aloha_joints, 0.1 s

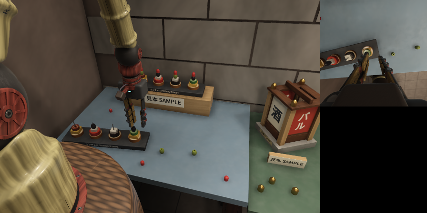R joints -9 27 43 91 1 18 7, 532 78 125, 1 0 -100, 1 -100 0, 34. Torso joints 416. Base. Camera -76 -282 685, 75 32 -58, 36 -93 -5
[-0.149, 0.476, 0.749, 1.586, 0.009, 0.317, 0.131, 0.25, 0.416, 0.000, 0.000, 0.000]

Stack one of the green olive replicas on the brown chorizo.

[-0.056, 0.498, 0.773, 1.586, 0.009, 0.275, 0.038, 0.29, 0.416, 0.000, 0.000, 0.000]
